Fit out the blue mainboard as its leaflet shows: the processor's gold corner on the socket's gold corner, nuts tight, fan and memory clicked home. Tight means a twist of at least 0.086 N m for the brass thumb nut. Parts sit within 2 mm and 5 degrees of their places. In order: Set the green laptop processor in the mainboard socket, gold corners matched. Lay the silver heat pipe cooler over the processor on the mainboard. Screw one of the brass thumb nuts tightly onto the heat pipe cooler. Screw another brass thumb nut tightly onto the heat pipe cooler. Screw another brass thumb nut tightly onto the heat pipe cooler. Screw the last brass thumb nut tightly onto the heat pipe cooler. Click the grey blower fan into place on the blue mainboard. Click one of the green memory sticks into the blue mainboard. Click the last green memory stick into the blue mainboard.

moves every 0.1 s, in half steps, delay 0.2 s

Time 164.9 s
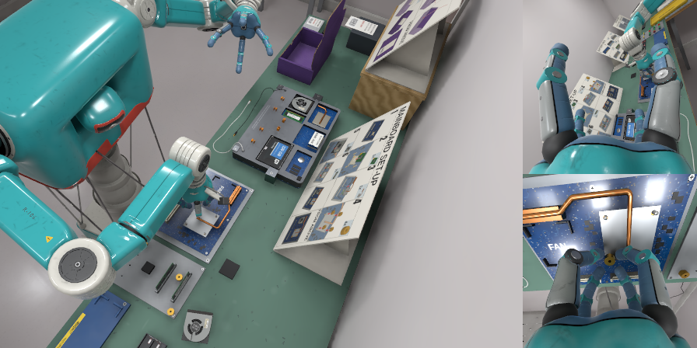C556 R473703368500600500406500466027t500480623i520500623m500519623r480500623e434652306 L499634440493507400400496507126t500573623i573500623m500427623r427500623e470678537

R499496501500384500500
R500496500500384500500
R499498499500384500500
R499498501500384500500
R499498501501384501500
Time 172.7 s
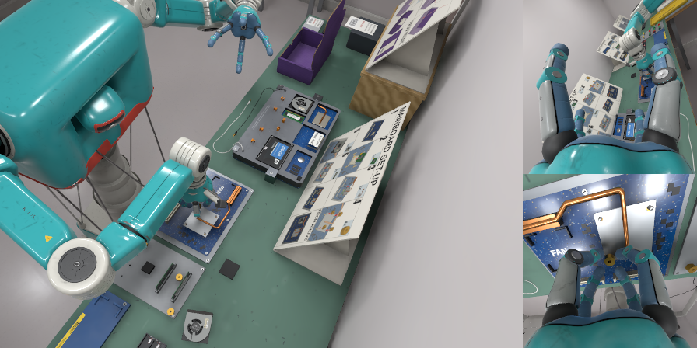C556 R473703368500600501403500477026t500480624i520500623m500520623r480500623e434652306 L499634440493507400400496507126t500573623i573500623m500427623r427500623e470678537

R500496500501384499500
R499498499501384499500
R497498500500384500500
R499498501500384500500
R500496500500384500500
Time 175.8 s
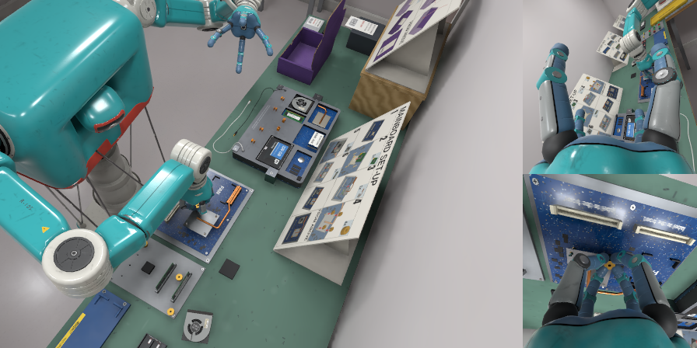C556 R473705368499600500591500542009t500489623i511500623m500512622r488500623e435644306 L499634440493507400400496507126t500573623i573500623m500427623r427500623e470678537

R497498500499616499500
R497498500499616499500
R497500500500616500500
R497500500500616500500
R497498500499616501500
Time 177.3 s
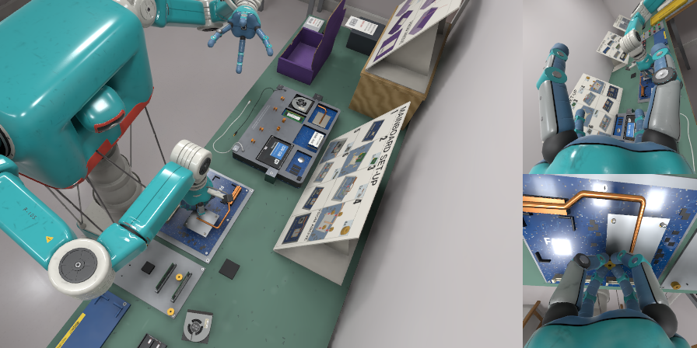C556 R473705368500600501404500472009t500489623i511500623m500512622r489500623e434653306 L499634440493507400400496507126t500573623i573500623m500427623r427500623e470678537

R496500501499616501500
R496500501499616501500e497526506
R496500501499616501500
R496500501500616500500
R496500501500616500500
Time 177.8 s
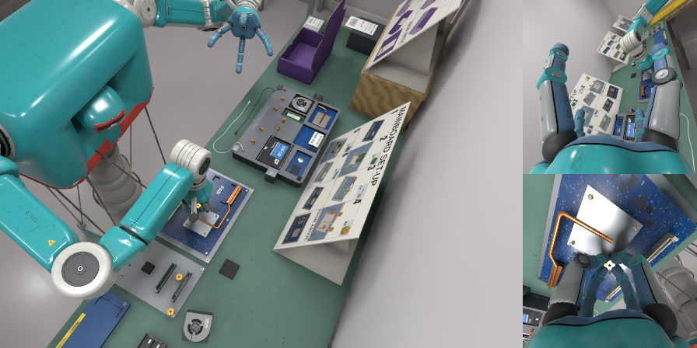C556 R473705368500600500431500572009t500489623i511500623m500511622r488500623e433658307 L499634440493507400400496507126t500573623i573500623m500427623r427500623e470678537

R496500501499608501500
R497500503499568501500
R496500501500526500500
R496498501
hold
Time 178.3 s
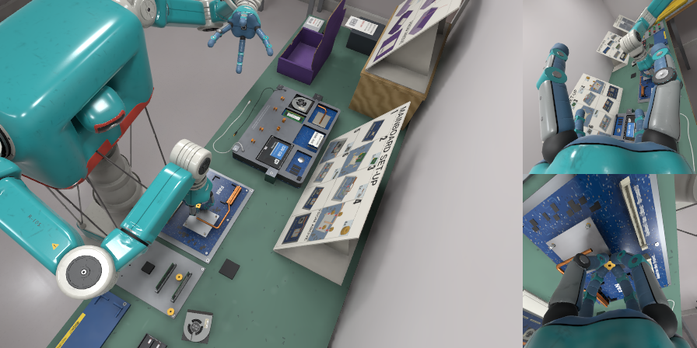C556 R473705368500600500517500599009t500489623i510500623m500511622r488500623e432662308 L499634440493507400400496507126t500573623i573500623m500427623r427500623e470678537

hold
Rt500510495i487500493m500487493r514500493
R496496501t500501500i499500500m500499500r501500500
Rt500498500i501500500m500501500r499500500
Rt500498500i503500500m500503500r498500500
Rt500497499i504500499m500503499r497500499
Rt500493499i508500500m500508500r494500499
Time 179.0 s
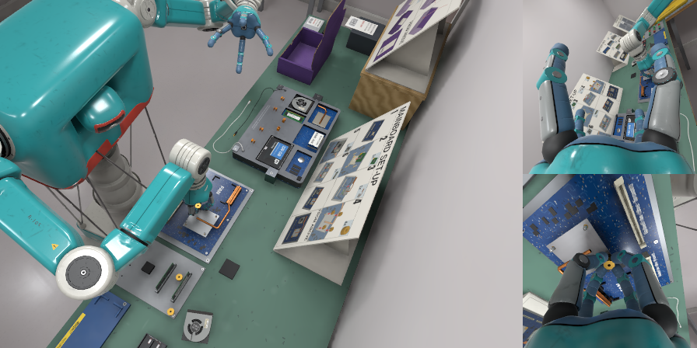C556 R473704368500600500520500598013t500487624i512500623m500513623r485500624e432663308 L499634440493507400400496507126t500573623i573500623m500427623r427500623e470678537

Rm500506500r494500498
Rr496500500
Rr498500500
hold
R500492500500498500500
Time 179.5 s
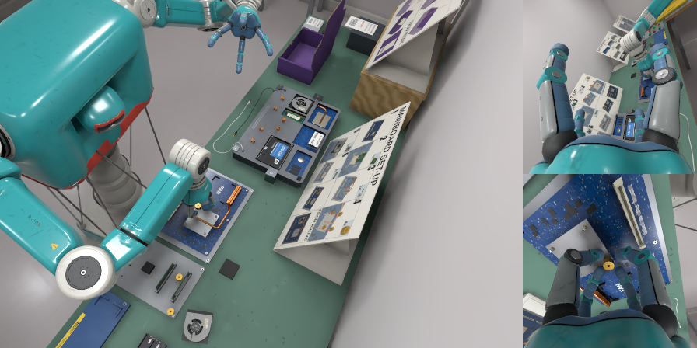C556 R473705368500600500520500598027t500480623i520500623m500520623r479500623e432663308 L499634440493507400400496507126t500573623i573500623m500427623r427500623e470678537

R500480500500496500500
R496470499500480500500t500501500r501500500
R487466493500452500500e500454480
R476468482500430500500
R463474472500416500500
R455482466500412500500
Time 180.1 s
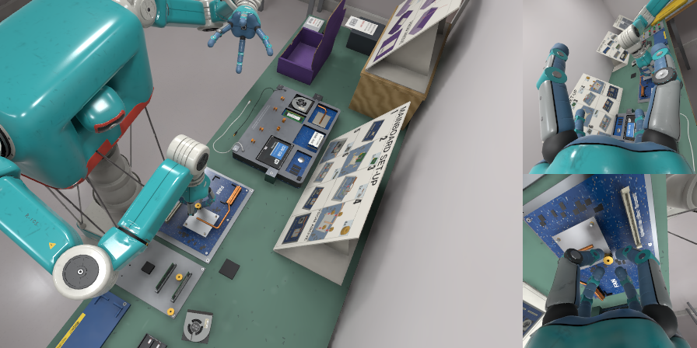C556 R472700367500600500501500600027t500480623i520500623m500520623r480500623e433657306 L499634440493507400400496507126t500573623i573500623m500427623r427500623e470678537

R453488462500410500500
R451492462501410501500
R449494460501410501500
R449498460500410500500
R451500462500410500500
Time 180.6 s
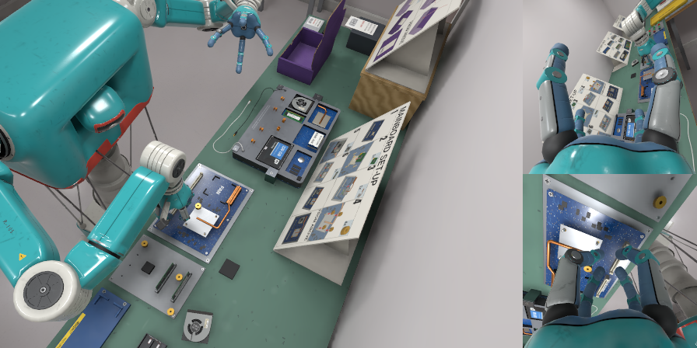C556 R460696358500600500427500569026t500480623i520500623m500520623r480500623e423651295 L499634440493507400400496507126t500573623i573500623m500427623r427500623e470678537

R451504462500408500500
R453508462500410500500
R458516466500410500500
R468524473499412501500
R477526483499428501500
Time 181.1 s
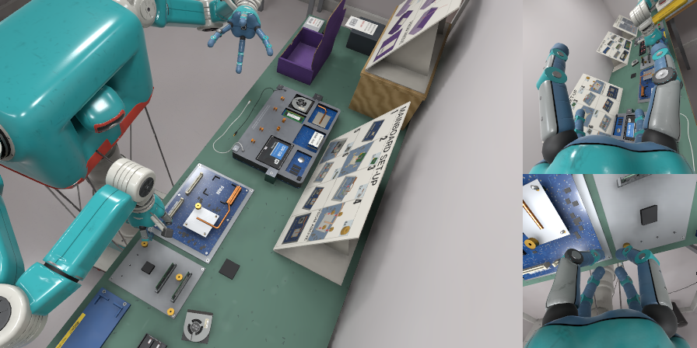C556 R447697347501600500400501490026t500480623i520500623m500520623r480500623e409649285 L499634440493507400400496507126t500573623i573500623m500427623r427500623e470678537

R490522493501454501500
R499514499500478500500
R500508500500492500500
hold
hold
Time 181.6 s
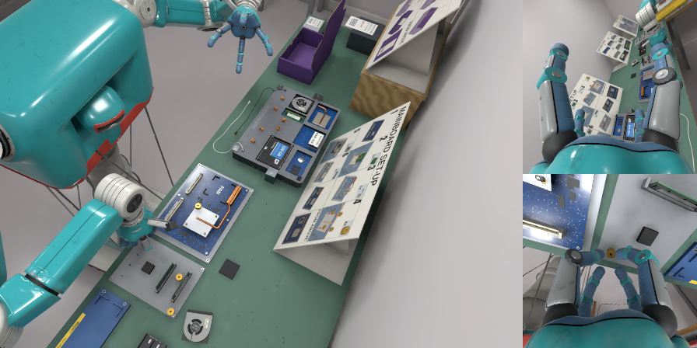C556 R442703343500600500420500440026t500480623i520500623m500520623r480500623e402650282 L499634440493507400400496507126t500573623i573500623m500427623r427500623e470678537

hold
hold
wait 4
R499510499
R499522499
R499526499
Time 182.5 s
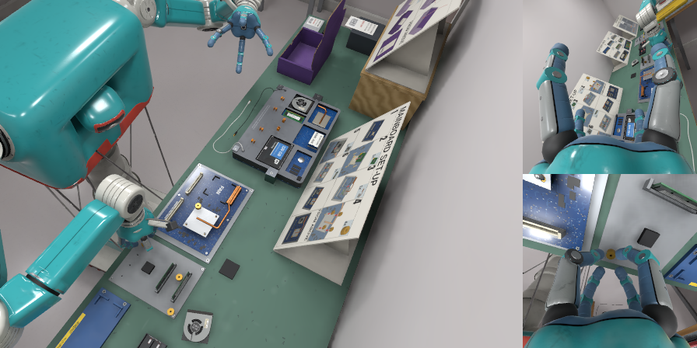C556 R442704343500600500421500439026t500480623i520500623m500520623r480500623e402650282 L499634440493507400400496507126t500573623i573500623m500427623r427500623e470678537

R499522499
R497512500
R499504501
hold
hold
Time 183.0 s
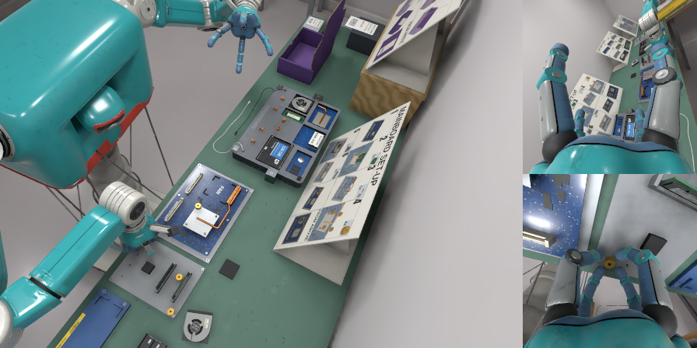C556 R442710342500600500421500439026t500480623i520500623m500520623r480500623e401654282 L499634440493507400400496507126t500573623i573500623m500427623r427500623e470678537

Rt500504500i496500500m500497500r504500500
Ri495500500m500496500r505500500
Rt500505500i495500500r505500500
Rt500505500i494500500m500496500r505500500
Rt500504500i494500500m500496500r505500500
Rt500505500i494500500m500496500r505500500
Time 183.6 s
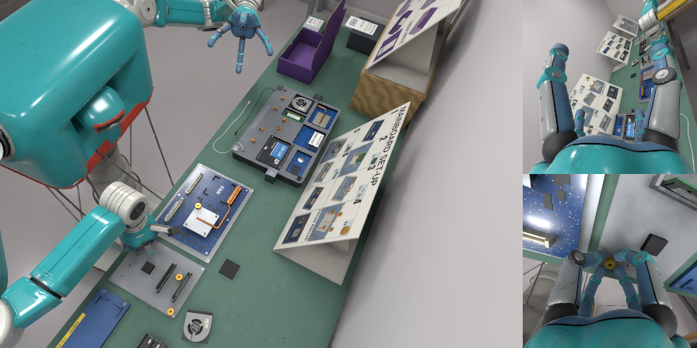C556 R442710343500600500421500439019t500484623i516500623m500517623r484500623e401654282 L499634440493507400400496507126t500573623i573500623m500427623r427500623e470678537

Rt500505500m500496500
Rt500501499i496500498m500499499r503500498
Rt500505496i489500493m500491495r511500494
Rt500510493i482500489m500484491r518500489
Rt500513492i479500487m500481489r521500487
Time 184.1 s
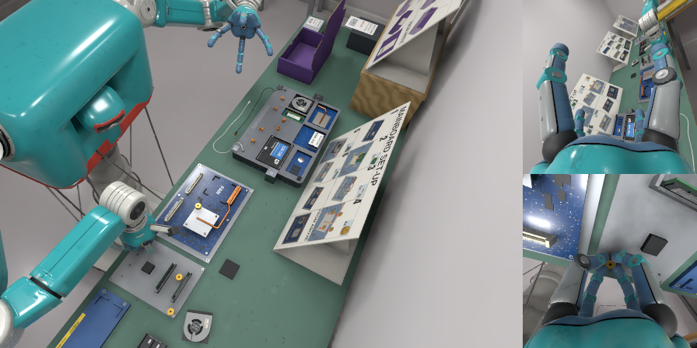C556 R442710343500600500421500439012t500489624i512500625m500514624r487500624e401654282 L499634440493507400400496507126t500573623i573500623m500427623r427500623e470678537

R500488500t500512493m500482490
R500478500r520500488
R499474501
R499476501m500483490
hold
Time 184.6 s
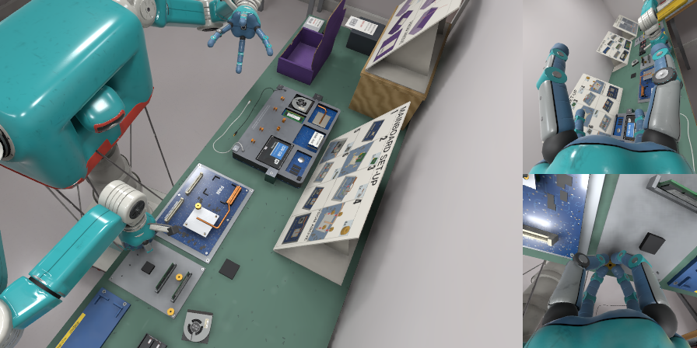C556 R442708342500600500421500439010t500490622i511500623m500513622r488500623e401653282 L499634440493507400400496507126t500573623i573500623m500427623r427500623e470678537

R499494499
hold
hold
R499486501
R499476501500496500500
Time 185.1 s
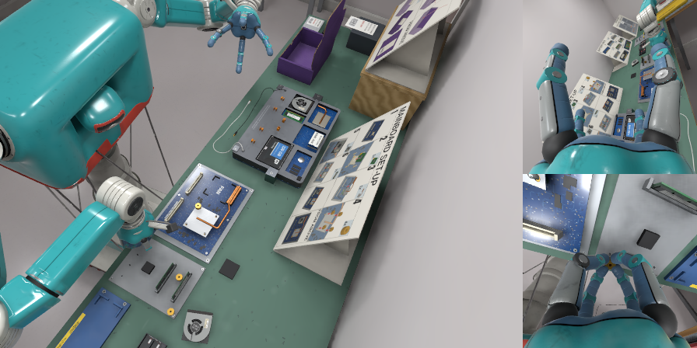C556 R442705342500600500421500439010t500490622i511500623m500513622r488500623e401651282 L499634440493507400400496507126t500573623i573500623m500427623r427500623e470678537

R503470503500480500500
R508470503500460500500e511472500
R517474503500438500500e517480506
R525478506500424500500e521488507
R533482507501418501500e527488510
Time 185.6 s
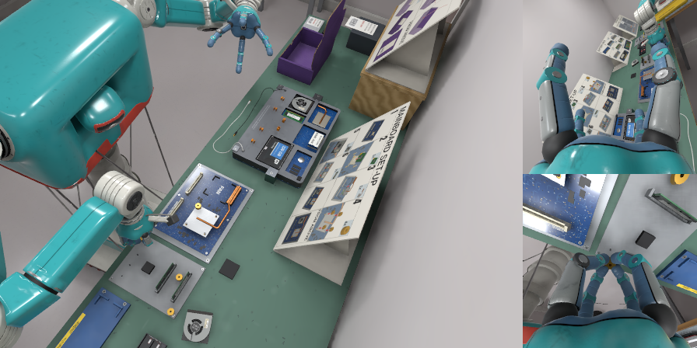C556 R443700343500600500431500427010t500490622i511500623m500513622r488500623e403647282 L499634440493507400400496507126t500573623i573500623m500427623r427500623e470678537

R535486507501416501500e527494513
R537490509500416500500e528498514
R538492507500416500500
R538494507500416500500
R540494509501416499500
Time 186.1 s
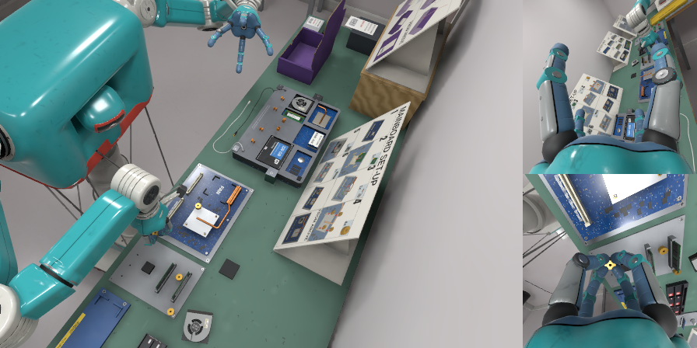C556 R452696344499600500500500400010t500490622i511500623m500513622r488500623e410645285 L499634440493507400400496507126t500573623i573500623m500427623r427500623e470677537

R538496507500416500500
R538498507500416500500
R538498507499418499500
R538500507500418497500
R537502509500416500500
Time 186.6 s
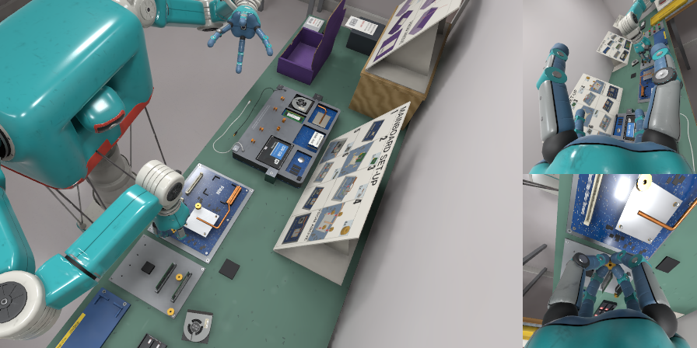C556 R463695346499600499572500430010t500490622i511500623m500513622r488500623e418644289 L499634440493507400400496507126t500573623i573500623m500427623r427500623e470678537

R538502507500414500500
R535504507500416500500
R533506507501418499500
R530510507500420497500
R524512504499428499500
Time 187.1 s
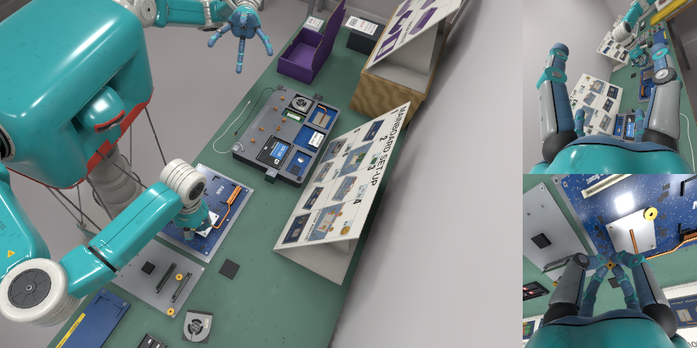C556 R474697348500600499600500502010t500490622i511500623m500513622r488500623e424644294 L499634440493507400400496507126t500573623i573500623m500427623r427500623e470678537

R517512503500450500500
R508512503500472500500
R501508501500488500500
R500502500
hold
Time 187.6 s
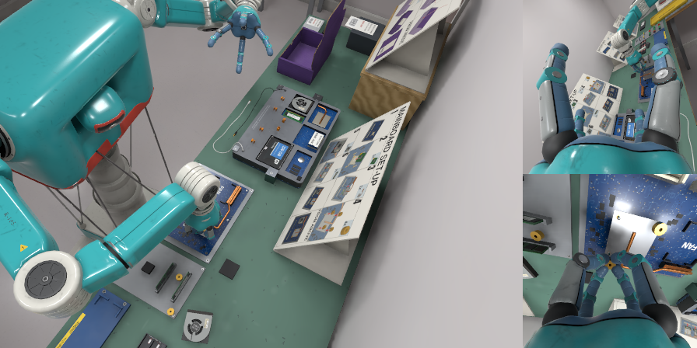C556 R480700349501600500584499554010t500490622i511500623m500513622r488500623e427646297 L499634440493507400400496507126t500573623i573500623m500427623r427500623e470678537

R497498500
hold
hold
hold
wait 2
R497502500500496500500
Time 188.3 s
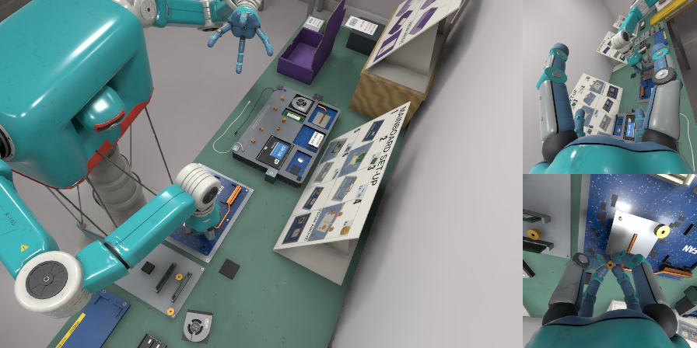C556 R480701349501600500584499555010t500490622i511500623m500513622r488500623e427646297 L499634440493507400400496507126t500573623i573500623m500427623r427500623e470678537

R496506499501494501500
R496506499
R497504500
R497504500
R499504501
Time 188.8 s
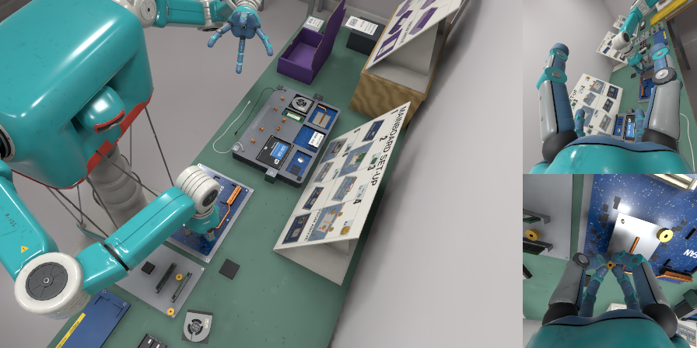C556 R479703349500600501582500557010t500490622i511500623m500513622r488500623e427647297 L499634440493507400400496507126t500573623i573500623m500427623r427500623e470678537

R500502500
R500502500500506500500
R497500500500546500500
R497500500500590500500
R497498500499610501500
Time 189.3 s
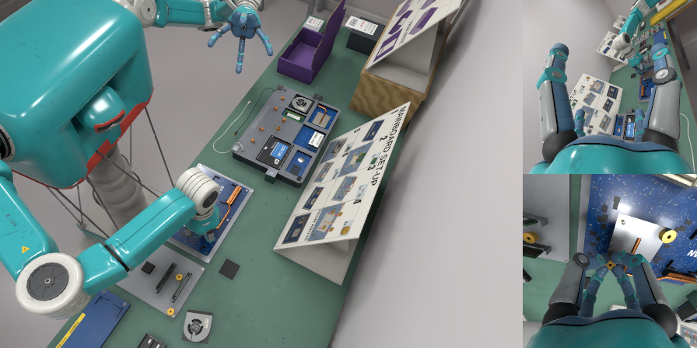C556 R479704349500600500586500552010t500490622i511500623m500513622r488500623e427648297 L499634440493507400400496507126t500573623i573500623m500427623r427500623e470678537

R497498500499616501500
R497498500500618500500
R497498500500618500500
R496498501500616500500
R496498501500616500500
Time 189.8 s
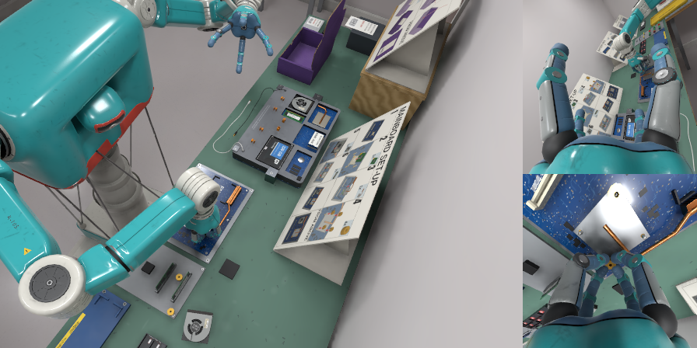C556 R479704349500600501587500451009t500490622i511500623m500513622r489500623e427650298 L499634440493507400400496507126t500573623i573500623m500427623r427500623e470678537

R496498501500616503500
R496500501500616503500
R496500501500616500500
R494498500500616500500
R496500501499616501500
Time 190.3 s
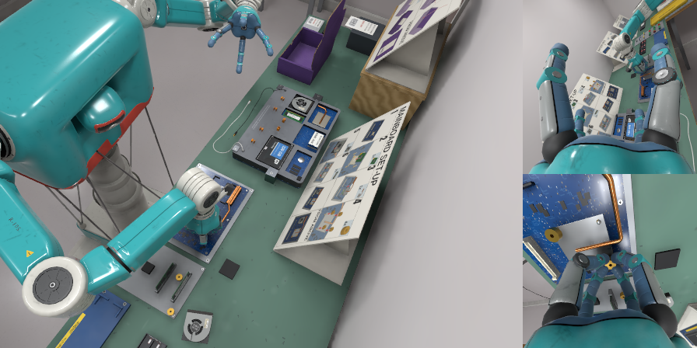C556 R479704349500600501497501400009t500490622i511500623m500513622r489500623e427652298 L499634440493507400400496507126t500573623i573500623m500427623r427500623e470678537

R496500501499616501500
R494500503500616500500
R494500503501616501500e497524506
R494500503500616503500
R494500503499616501500
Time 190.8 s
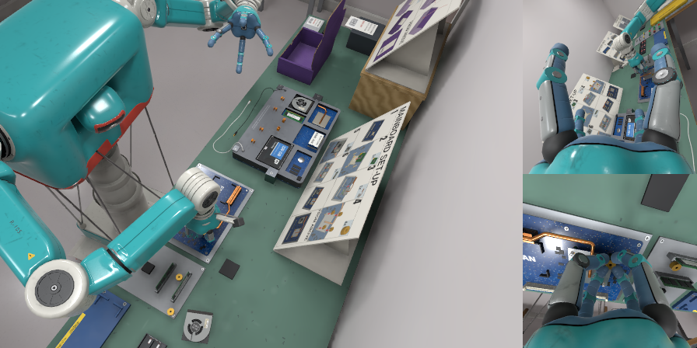C556 R480704349501600501409501458009t500490622i511500623m500512622r489500623e426656299 L499634440493507400400496507126t500573623i573500623m500427623r427500623e470678537

R494500503499616501500
R496500501501616501500e499512504
R496500501500616500500e500500500
R496500501499616501500
R496500501499616501500e499506501
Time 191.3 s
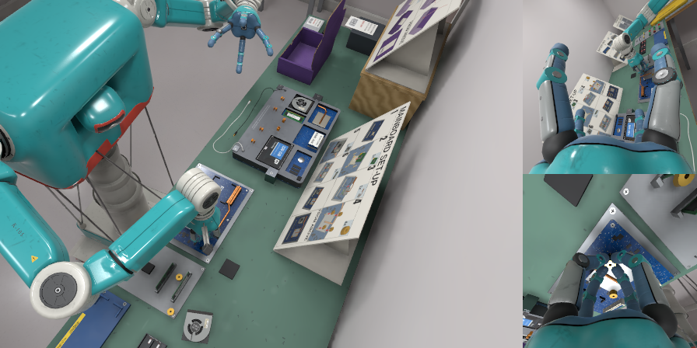C556 R480704349500600501421500561009t500489622i511500623m500512622r489500623e426660300 L499634440493507400400496507126t500573623i573500623m500427623r427500623e470678537

R496500501500616500500e499498499
R496500501500616500500
R496500501500608500500
R496500501500568500500
R497500500501524501500
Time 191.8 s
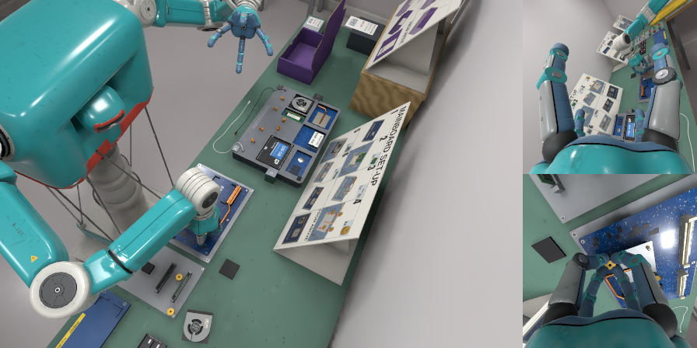C556 R479704349500600500518500598009t500490622i511500623m500512622r488500623e426660300 L499634440493507400400496507126t500573623i573500623m500427623r427500623e470677537

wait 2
R497500503t500506497i489499494m500491496r511499495
Rt500499500i499500500m500499500r501500500
R497496503t500499500i501500500m500501500r499500500
R497494503500490500500t500497500i503500500m500503500r498500500
R497492503500450500500t500497499i504500499m500504499r497500499
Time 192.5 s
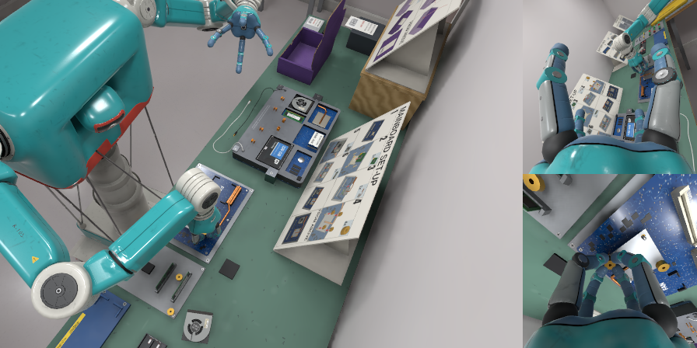C556 R479704349500600501537499593012t500488623i512500624m500513623r487500624e425662300 L499634440493507400400496507126t500573623i573500623m500427623r427500623e470678537

R497490503500408500500t500494500i508500500m500506500r494500499
R499492501501390499500m500504501r494500499
R499496499501386499500t500496501i505500500m500503501
R499496499500386500500r498500500
R500496500500386500500
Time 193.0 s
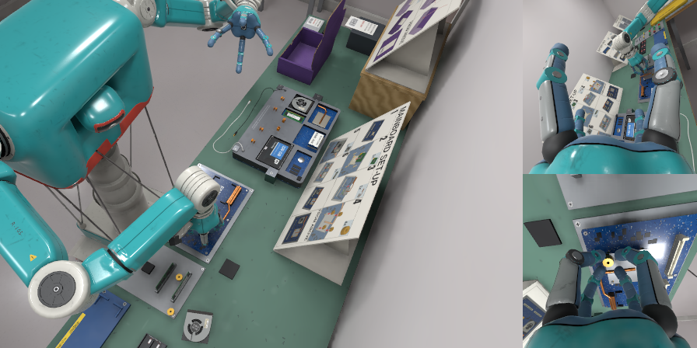C556 R479703349500600501471499596024t500482623i519500623m500519623r481500623e426658299 L499634440493507400400496507126t500573623i573500623m500427623r427500623e470678537

R500498500501386499500t500499500
R500498500501384499500
R499496501501384499500
R499496501500386500500
R499496501501386499500
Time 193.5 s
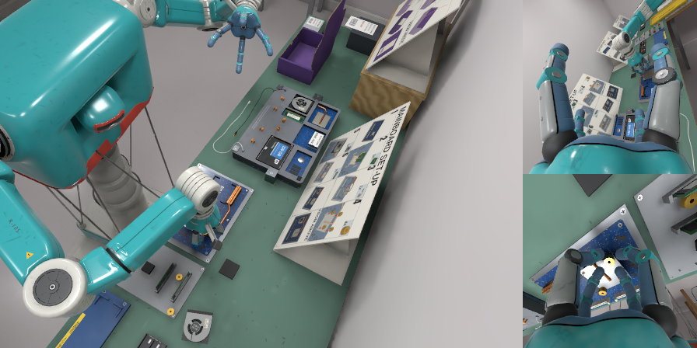C556 R479703349500600501402500518026t500480623i520500623m500519623r479500623e426654298 L499634440493507400400496507126t500573623i573500623m500427623r427500623e470678537

R500498500501386499500
R499498499500386500500
R497496500500384500500
R499496501501386499500
R500498500501386499500
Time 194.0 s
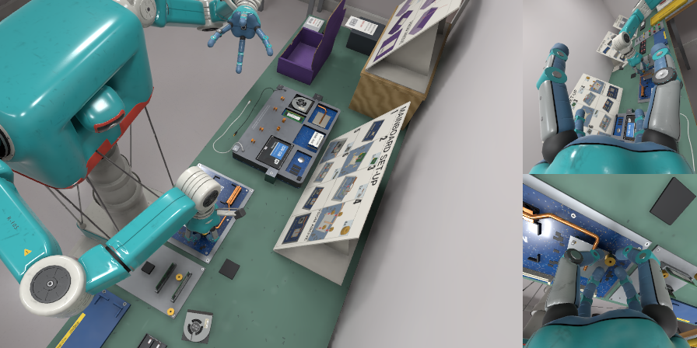C556 R479703349499600501438500422026t500480623i520500623m500519623r479500623e427651298 L499634440493507400400496507126t500573623i573500623m500427623r427500623e470678537

R500498500501386499500
R499498501501384499500
R499496501500384500500
R497496500500386500500
R499498501500386500500
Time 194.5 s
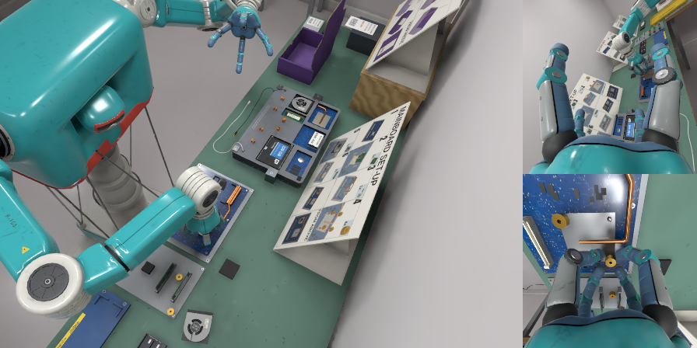C556 R479703349500600501540501409026t500480623i520500623m500519623r479500623e427648297 L499634440493507400400496507126t500573623i573500623m500427623r427500623e470678537

R500498500501386499500
R500498500501384499500
R497500500499384499500
R497502500499386499500
R500504500500394500500t500504500i496500500m500496500r503500500
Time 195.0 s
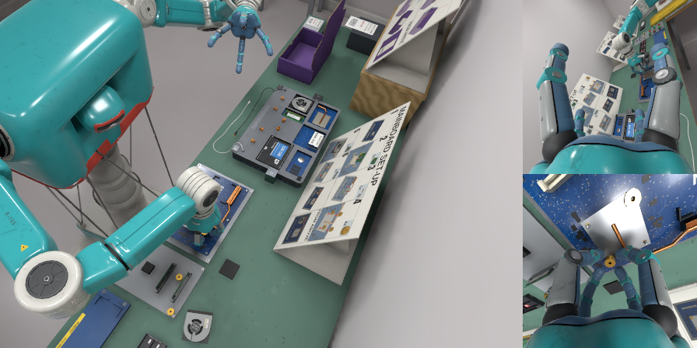C556 R479703349500600501600500493026t500480623i520500623m500519623r479500623e427646297 L499634440493507400400496507126t500573623i573500623m500427623r427500623e470678537

R500504500500432500500r504500500
Rt500505500i495500500m500496500r504500500
Rt500505500i495500500m500495500r504500500
Rt500504500i495500500m500495500r504500500
Rt500505500i495500500m500495500r505500500
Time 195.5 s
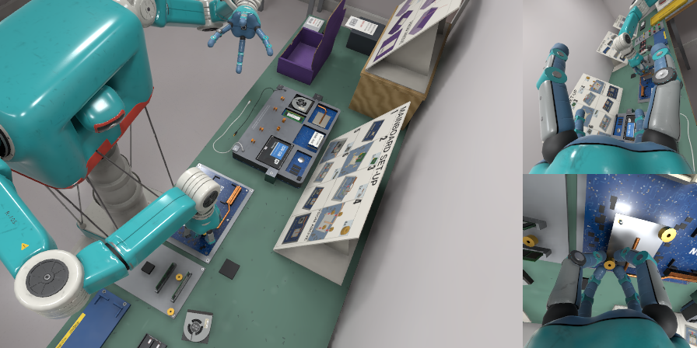C556 R479704349500600500585500552018t500485623i516500623m500516623r483500623e427645297 L499634440493507400400496507126t500573623i573500623m500427623r427500623e470678537

Rt500505500i495500500m500499500r505500500
Rt500499500i495500500r505500500
Rt500504497i494500497m500492496r506500497
Rt500510494i486500491m500483491r514500492
Rt500516491i479500485m500477486r521500486
Rt500516491i478500485m500477485r522500486
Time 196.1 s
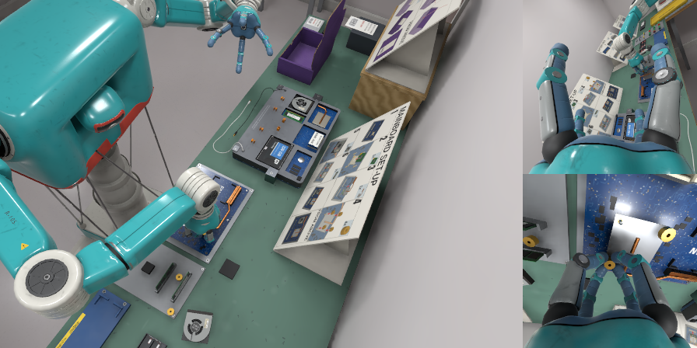C556 R479704349500600500585500552013t500488623i512500624m500514624r487500624e427645297 L499634440493507400400496507126t500573623i573500623m500427623r427500623e470678537

Rt500515491i479500486r521500486
hold
R499496501500506500500m500478486
R499496501500548500500
R499498501500592500500
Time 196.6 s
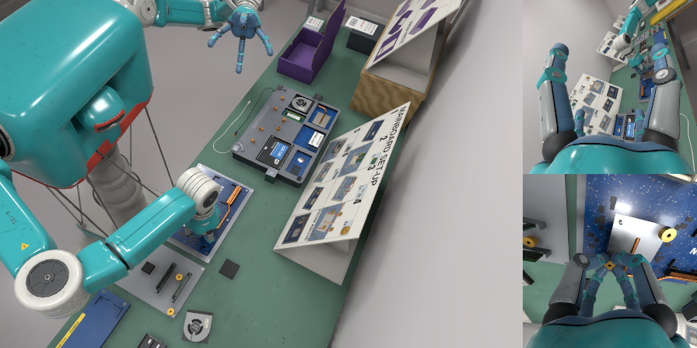C556 R479705349500600500586500552009t500489623i510500623m500512623r488500623e427645297 L499634440493507400400496507126t500573623i573500623m500427623r427500623e470678537

R497498500500612500500
R497496500500614500500
R497496500500616500500
R497498500500618500500
R497498500500616500500
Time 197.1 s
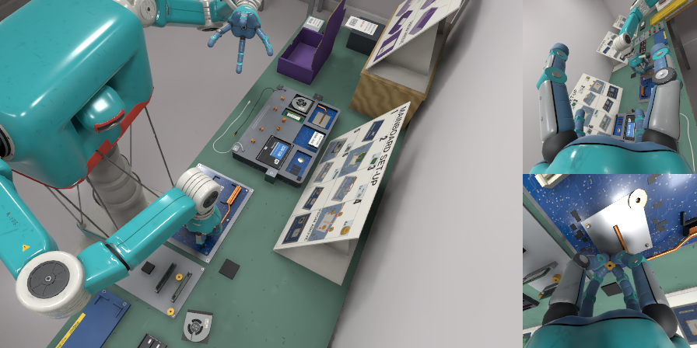C556 R479705349500600500597500476009t500489623i511500623m500512623r488500622e427647298 L499634440493507400400496507126t500573623i573500623m500427623r427500623e470677537

R497496500500616500500
R497496500500616500500
R494498500500616500500
R494498500500616503500
R496496501500616503500
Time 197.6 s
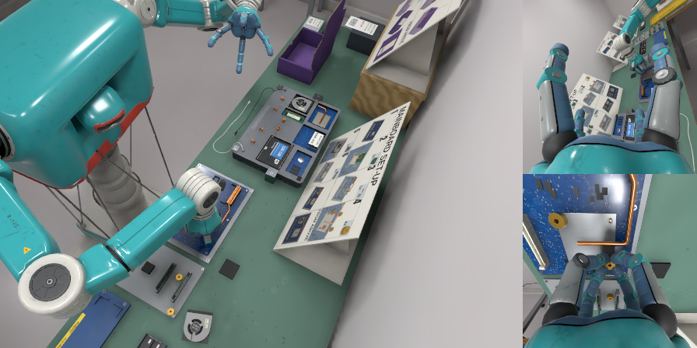C556 R480705349500600501523501403009t500489623i511500623m500512623r488500622e427649298 L499634440493507400400496507126t500573623i573500623m500427623r427500623e470678537

R496498501500616500500
R494498500500616500500
R494496500499616501500
R494498503499616501500
R494498503500616500500
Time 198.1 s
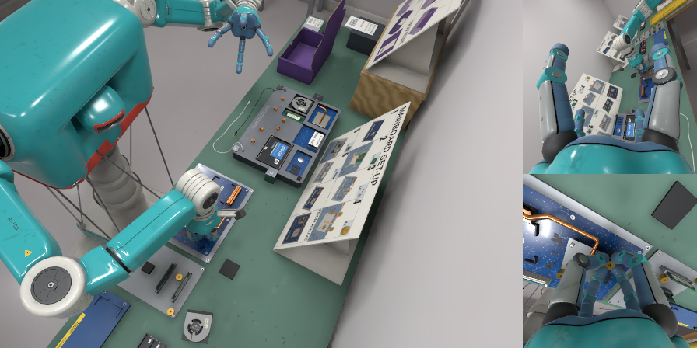C556 R480705349501600501424501435009t500489623i511500623m500512623r488500622e426652298 L499634440493507400400496507126t500573623i573500623m500427623r427500623e470677537

R494496503500616500500
R494498503500616503500
R494498503500616503500
R494498503500616500500
R496498504500616500500e497524506
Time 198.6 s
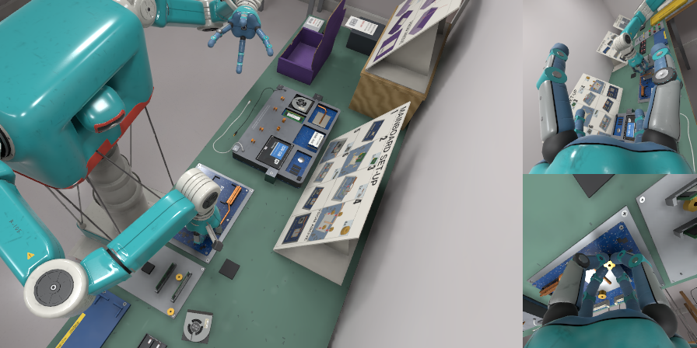C556 R479705349500600500408500538009t500489623i511500623m500511623r488500622e426655298 L499634440493507400400496507126t500573623i573500623m500427623r427500623e470678537

R497498503499616501500
R497498503499616501500
R497498503500616500500
R496498501500608500500t500511494i484500491m500484491r516500491
R496496501500566500500t500504498i494500497m500494497r506500497
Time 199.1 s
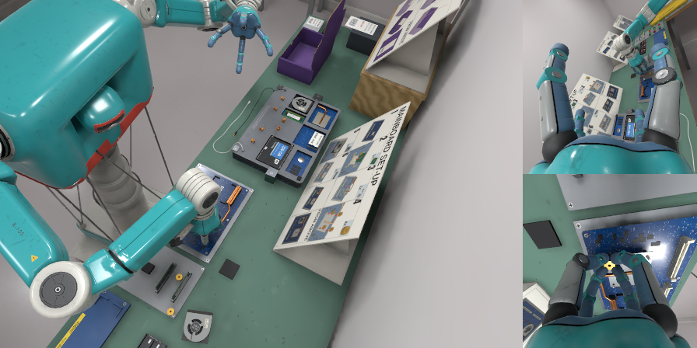C556 R479705349500600500492500600009t500489623i510500622m500511623r488500622e426660300 L499634440493507400400496507126t500573623i573500623m500427623r427500623e470678537

R496496501500524500500t500499500i501500500m500501500r499500500
Rt500498500i502500500m500502500r498500500
R499498501t500497500i503500500m500503500r498500500
R499498501t500496500i504500500m500503500r497500500
Rt500494500i507500500m500505500r494500500
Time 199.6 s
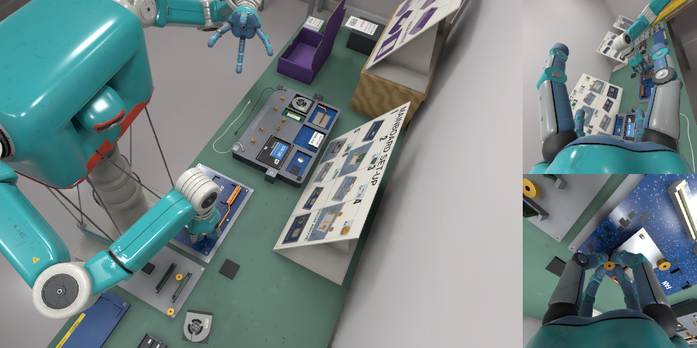C556 R479704349500600500543499590013t500487623i512500623m500514623r485500623e425663301 L499634440493507400400496507126t500573623i573500623m500427623r427500623e470678537

Rt500495500
Rr497500500
Ri503500501m500502500
Rt500499500
hold
